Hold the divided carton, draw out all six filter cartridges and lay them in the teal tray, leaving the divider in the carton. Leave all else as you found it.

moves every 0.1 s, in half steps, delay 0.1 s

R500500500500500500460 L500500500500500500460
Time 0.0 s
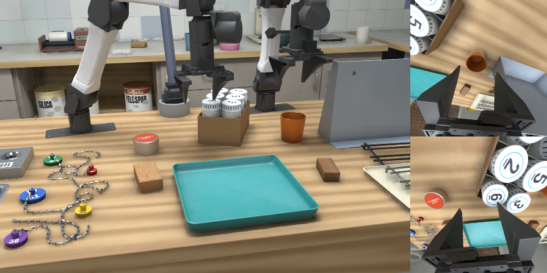C522 R494577500502600500595499530075 L556570513499600503595500530075

R500494500495494496460 L499498497497510501460
R501482498491486487460 L497496492492524503460
R501474498485478480474 L494494484489536504480
R500470500482474478500 L489494472488542503500
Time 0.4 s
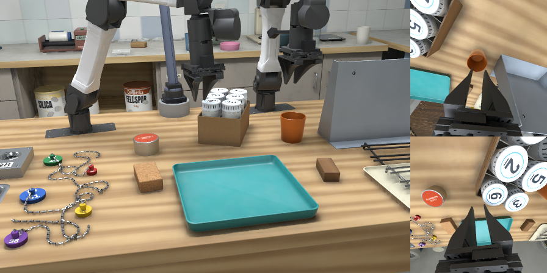C522 R494575499508600495593494537014 L556570512498600500598502518022

R496474503482474478500 L485494462488542503500
R495478502484476479500 L481496451488542503500
R492484503484476479500 L478502445489542504500
R493486501482474478500 L471506440489544504500
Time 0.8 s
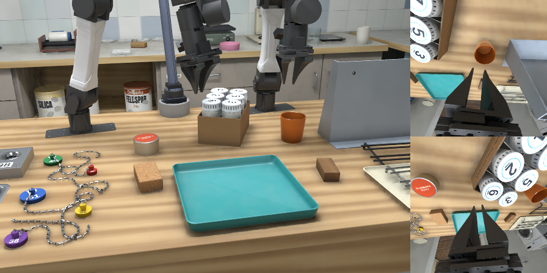C522 R493571499524596487584486553014 L553569504495600493599504491022

R490490502480474477500 L467508435489544504500
R490492502480474477500 L462510431489544504500
R489496504482476478500 L458514431492544503500
R489500504482476478500 L453518431492544503500
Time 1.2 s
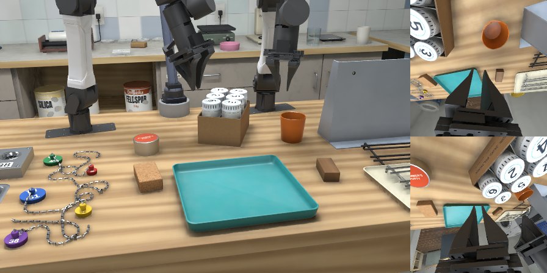C522 R492570500540590481572482567014 L546571492491599490593505463022

R488504503480476477500 L449522431494544504500
R487508505479474479500 L445526431494544504500
R487510505479476479500 L443532435494544504500
R488512506479476479500 L439538437494544504500
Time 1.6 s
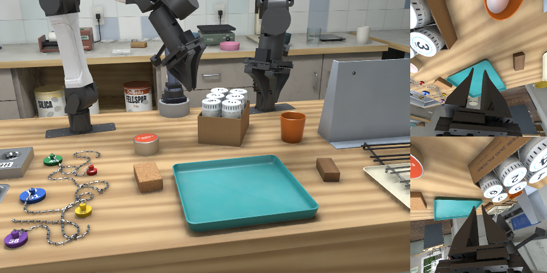C522 R489572500557579477556483581014 L535576479485598489576505436022

R489514504479476479500 L438540444494544504500
R489514504479476479500 L438544448496544505500
R491514505479476479500 L442546454496544503500
R492514507479476479500 L444548460496544503500
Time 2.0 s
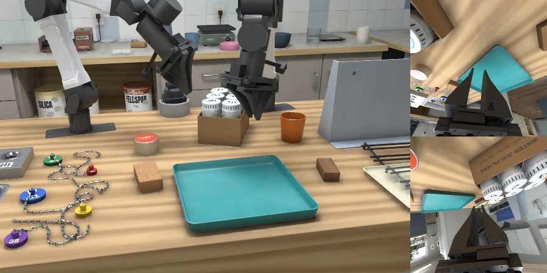C522 R488574501570567477541487590014 L525584470480598492555504417022

R496514505477476478500 L448548466496544503500
R496514503476478480500 L453548473498544504500
R497512501476478480500 L462548477498544504500
R498508499476480480500 L469546485500542504500
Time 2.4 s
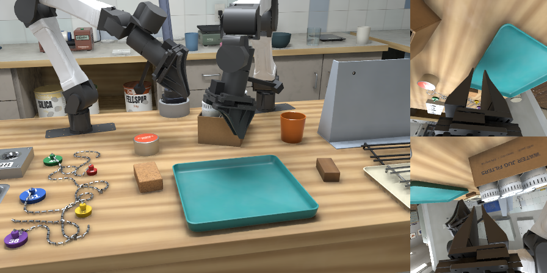C522 R487576501580556479528495596014 L517591466477597496533504406022

R500504500482484482500 L479534492501534503500
R500502500 L489520495499518502500
hold
hold
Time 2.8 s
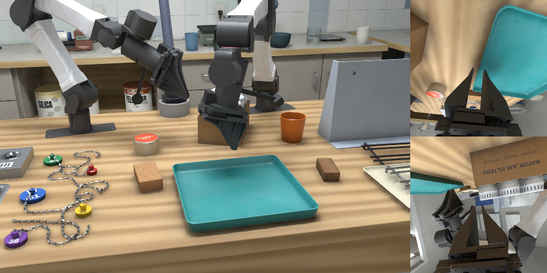C522 R487577501586548481522501598014 L515595464476597499520504402022

R500504500
R511518496 L496504503
R521534493500500500500
R528544489502500501500
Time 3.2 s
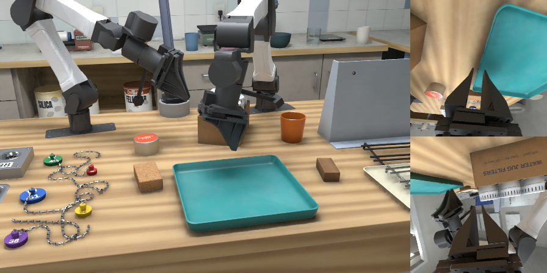C522 R489579501586548481521501598014 L515596464476597499520504402022

R525544490503500499500
R515528496
hold
hold
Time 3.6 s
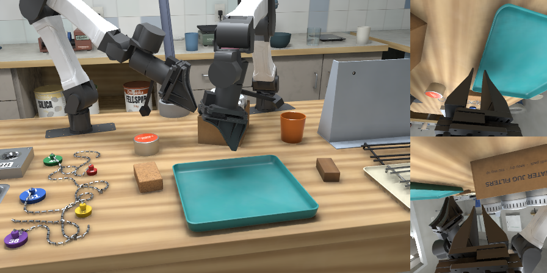C522 R492585500586547481521500598014 L515596464476597499520504402022

hold
R511510496
R520516494
R522522491
R520518492500502500497
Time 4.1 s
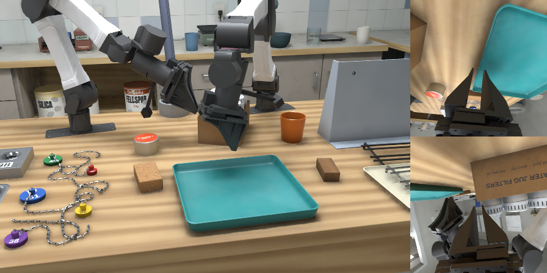C522 R494587500586548482521500598014 L515596464476597499520504402022

R518516495
R513516495
hold
R502510501
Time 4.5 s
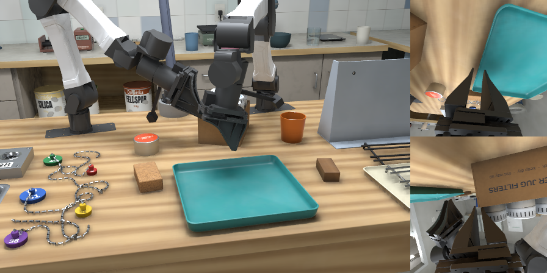C522 R498589498586547480522500598011 L515596464476597499520504402022

hold
R499508502501500503497
R499508502
hold
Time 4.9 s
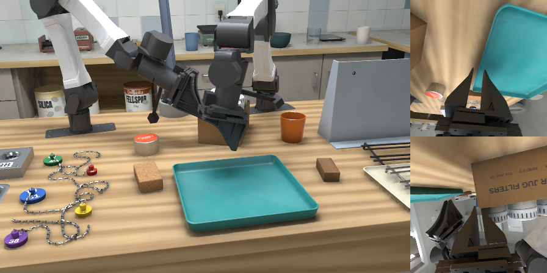C522 R498589498586546481522500598005 L515596464476597499520504402022

R499508502501500503497
hold
R498508499
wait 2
R499508502501500503507 L498518499
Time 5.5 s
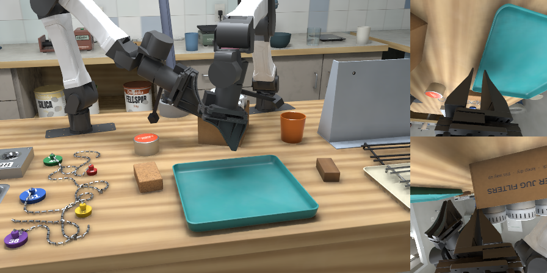C522 R498589498587546481521500598002 L515596464476597499520504402022

L501534498499502502497
L499544497
L502540496499502502497
L502524496
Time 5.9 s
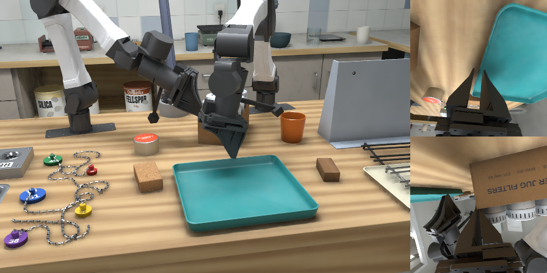C522 R498589498587546481521500598002 L516602464475597498519503402016

L503514499499502502497
hold
L504504502500500500497
hold
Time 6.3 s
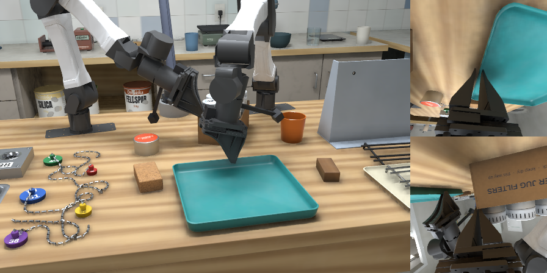C522 R498589498587546481521500598002 L516604464475597498518503402010

L503500499500500500497
hold
L503496499500500500497
hold
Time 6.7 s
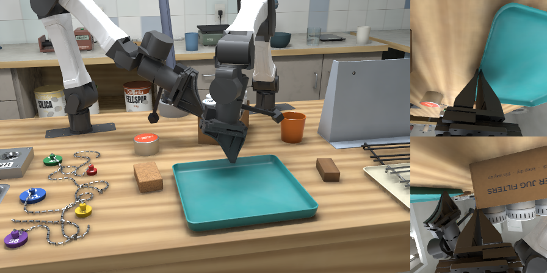C522 R498589498587546481521500598002 L516604463475597498517502402003

hold
L502502510504498502507
hold
hold
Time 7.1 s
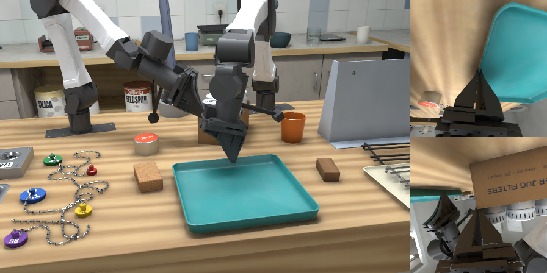C522 R498589498587546481521500598002 L516604462475597495518500402003

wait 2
L506504520508500502500
L510504529508504502500
L513504537506506501500
L514502545506506501500
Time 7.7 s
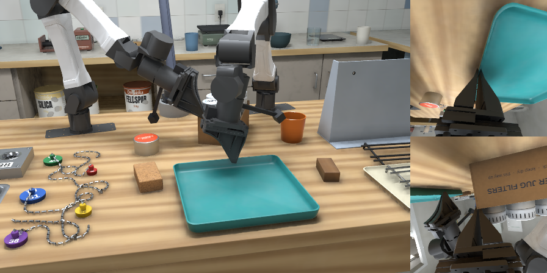C522 R498589498587546481521500598002 L517604463475597496516500401003

L514502549508506502500
L514502549508506502500
L513502546
L512502544511504501500
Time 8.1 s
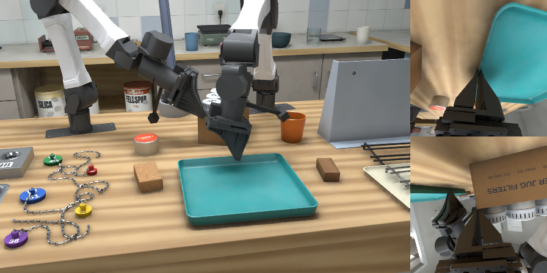C522 R498589498587546481521500598002 L520604468475597496511499401003

L508502535
L504502529
hold
hold
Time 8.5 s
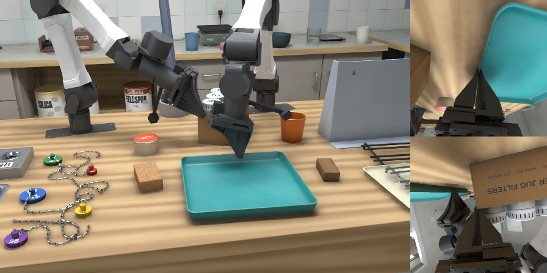C522 R498589498587546481521500598002 L520604471475597497509499400003

L503502530
L503502535
L504502538
L503502535509498500531
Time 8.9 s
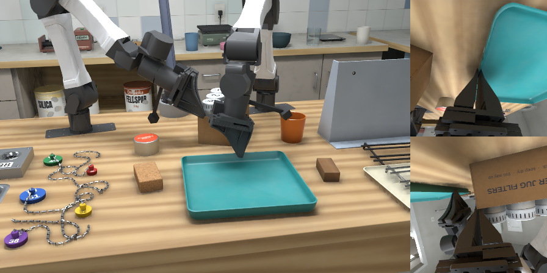C522 R498589498587546481521500598002 L520604472475597497509499400003

hold
L499502524508500502500
hold
L496494513
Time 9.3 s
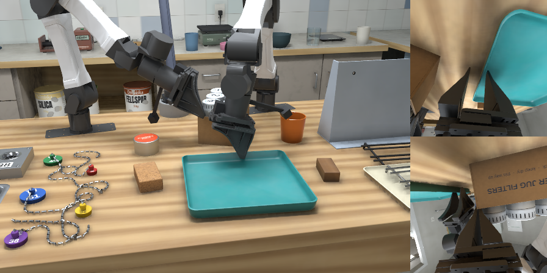C522 R498589498587546481521500598002 L521605475475597499510502400034

L498482508
L499466502
L500446496499500502500
L504434495497498505500
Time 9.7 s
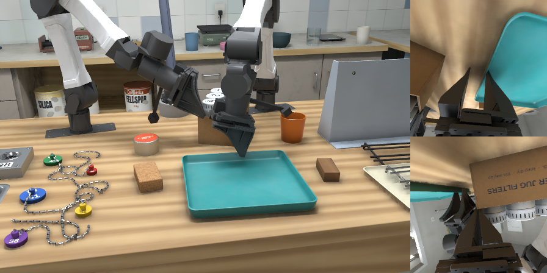C522 R498589498587546481521500598002 L522601476475597501510504401034

L522426509496492509500
L542424527493486514500
L553420546491484518500
L552420563491484518532
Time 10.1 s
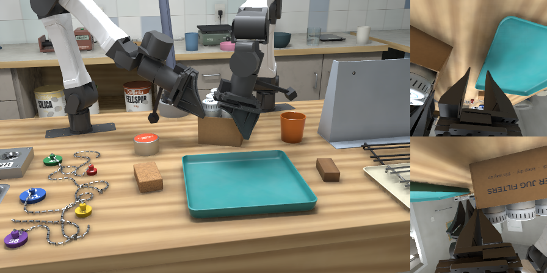C522 R498589498587546481521500598002 L527590478469595497516502401034

L542426578492486516500
L534434590494486517500
L527442600494486517500
L522450606492486516500
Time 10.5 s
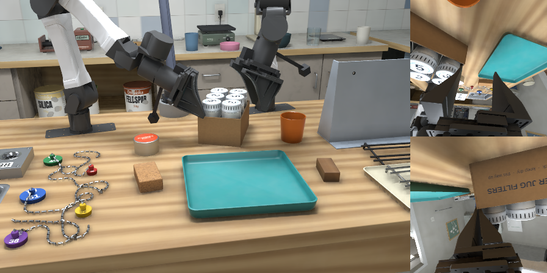C522 R498589498587546481521500598002 L535575494458590487527498404066

L512462613490486515500
L502474616492484516500
L488490616494482517500
L477506616496480518500
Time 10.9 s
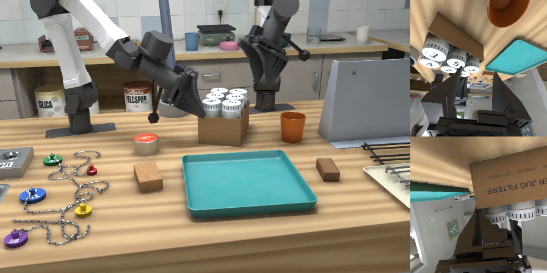C522 R498589498587546481521500598002 L536569515451584476536495407066

L463522600499478520500
L452532577504478520500
L447530545507482519500
L453522524506486514500
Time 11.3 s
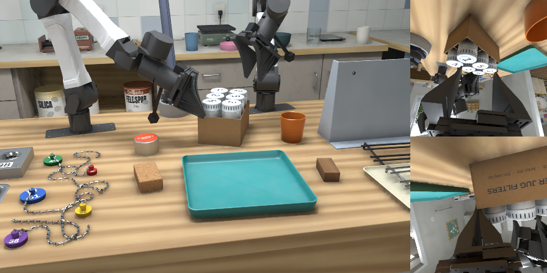C522 R498589498587546481521500598002 L529572529445578470547499412066

R498508499 L471512506505492507500
L488506503
hold
hold
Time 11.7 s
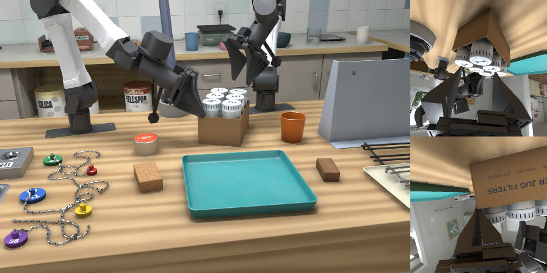C522 R498589498587546481521500598002 L524574530443576470551504414066

L499522497498498499500
L498540495
L495548493
L492542494
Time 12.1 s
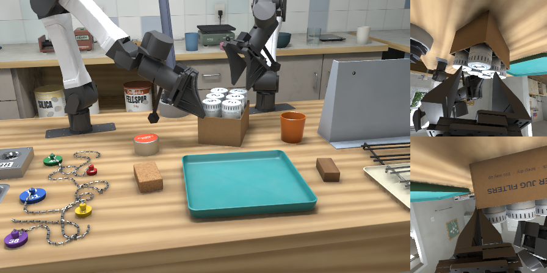C522 R498589498587546481521500598002 L524580530443576469552503414066

L490538493
L491536496
L495526497500500500500
hold
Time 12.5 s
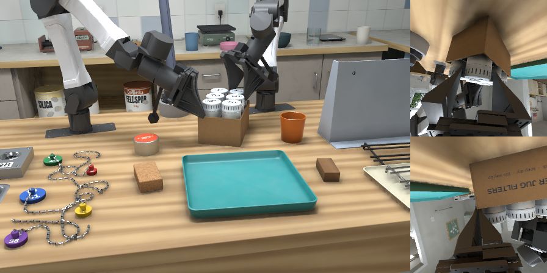C522 R498589498587546481521500598002 L522586528443576468551503414066

hold
L501502503500500500482
hold
L499502502
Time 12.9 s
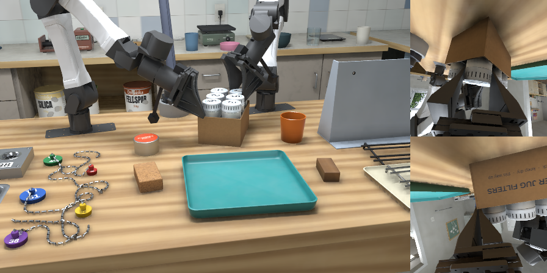C522 R498589498587546481521500598002 L522586529443576468552503414051

hold
hold
L500502500500500500495
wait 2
L502480501
L502456501
L498432499
L498424499
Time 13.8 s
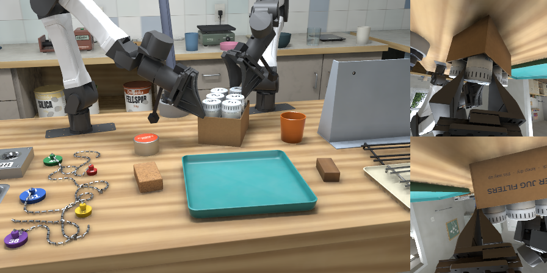C522 R498589498587546481521500598002 L522581529443576468551503414051

L499420497
L497418496
L500414491495502497500
L503410479487504494500
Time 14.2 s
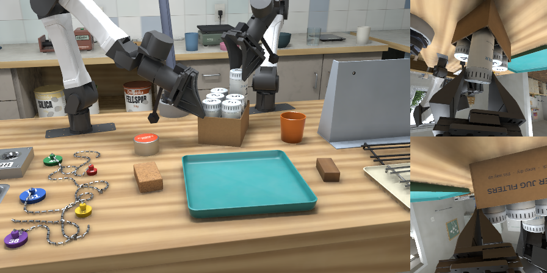C522 R498589498587546481521500598002 L522567528443576469551503414051

L502404454480508490500
L500402427477510489500
L496414403475512488500
L492432387477512487500
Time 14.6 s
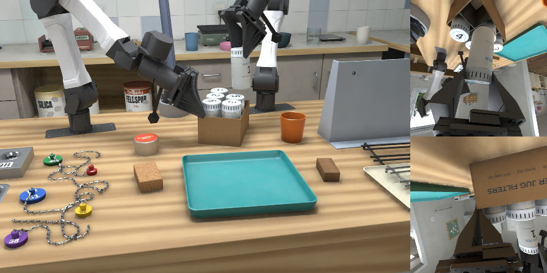C522 R498589498587546481521500598002 L523551520447576464547491412051

L488452379480512486500
L489466370484510488500
L488482368486510489500
L487494367486510489500
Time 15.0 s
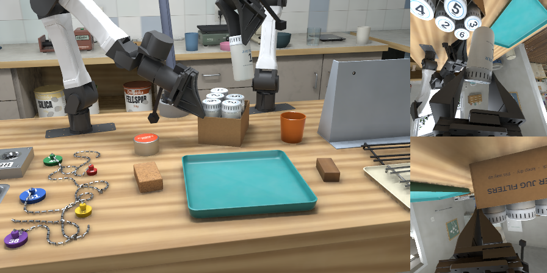C522 R498589498587546481521500598002 L521543495451577460539478410051

L486508369486508489500
L488520368486508489500
L491532371488508488500
L491540376488508488500
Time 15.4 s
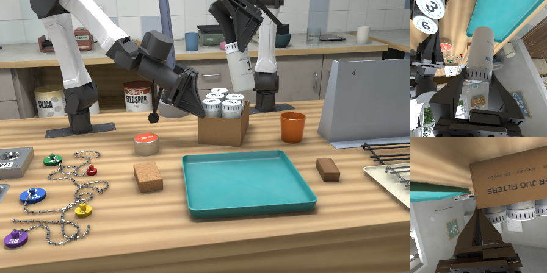C522 R498589498587546481521500598002 L518547472455579458531470410051

L492550378490508489500
L497560383490508489500
L496568389490508489500
L495574395489510486500
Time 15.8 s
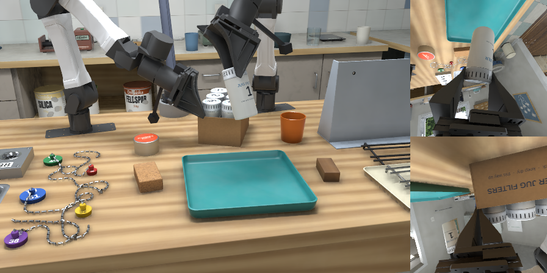C522 R498589498587546481521500598002 L516558454458581458525466409051

L494576406492510485500
L500574418492510485500
L503566435492510485500
L503550453492510485500
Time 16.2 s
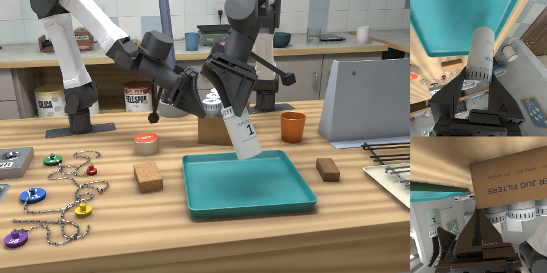C522 R498589498587546481521500598002 L515575438464584459514462409051

L503524470
hold
L497490488494502499500
hold
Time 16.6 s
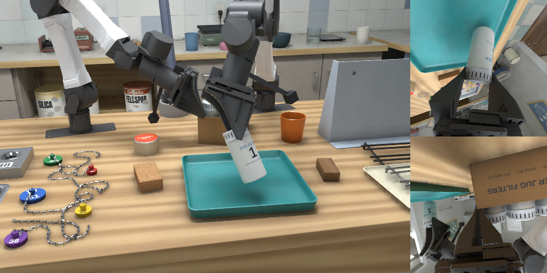C522 R498589498587546481521500598002 L515580436467585460510460409051

hold
L492506494498498495508
L488524497502496487500
L482536500503494484500
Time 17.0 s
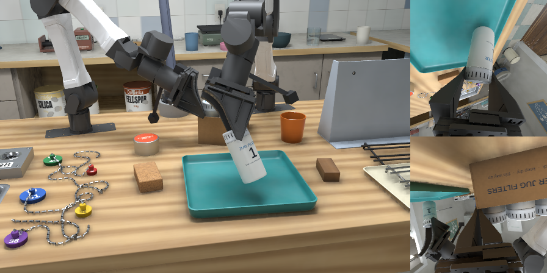C522 R498589498587546481521500598002 L515582436470587460510461408052

L479538501502494486500
L470530501
L464524500496500500500
L461534503499502506500
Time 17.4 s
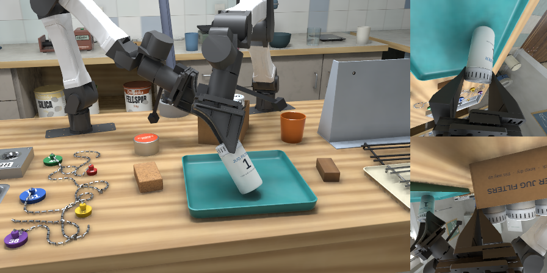C522 R498589498587546481521500598002 L510587436476588459510460409052

L459546507504504506508
L456554508505504507500
L455560505508504506500
L460566501510504507500
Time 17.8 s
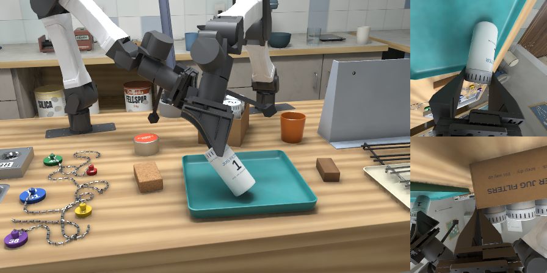C522 R498589498587546481521500598002 L503589434472585456510457410052

L467568500513502506500
L477566498513502506500
L482568496513500506500
L483568498513502506500
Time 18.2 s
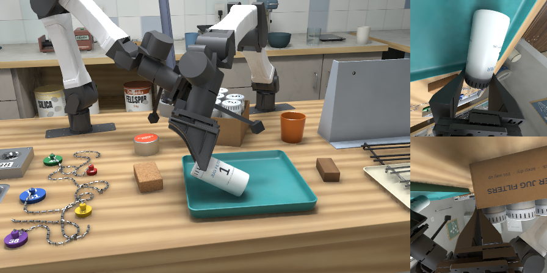C522 R498589498587546481521500598002 L496597430466584457509457410051

L489560499511500505500
L493546505
L498530508
hold
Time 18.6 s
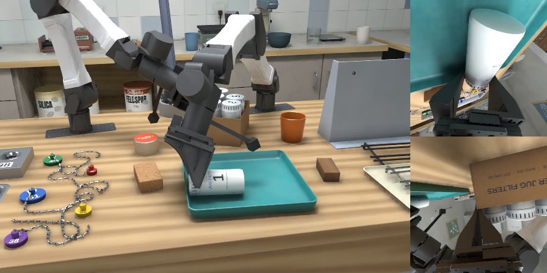C522 R498589498587546481521500598002 L495603429465584459509459409051

hold
L500510504504500502511
L499500502500500500500
L502488505
L509474509
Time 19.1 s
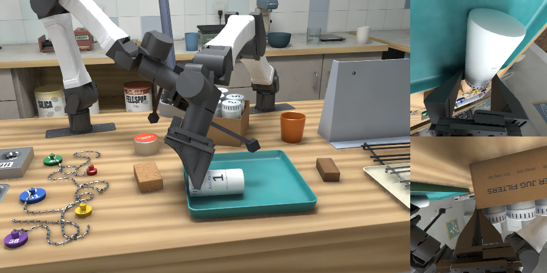C522 R498589498587546481521500598002 L496602429465584458509458409062

L507450517501500503500
L508428520500498504500
L508410530500494509500
L506402543501490512504
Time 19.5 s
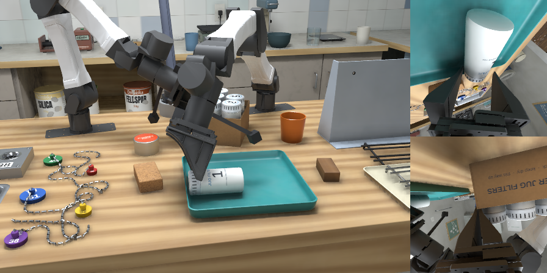C522 R498589498587546481521500598002 L497595432464584459510460409062

L508400562503488512500
L513404573506488512500
L514416587508488511500
L512422595509490509500
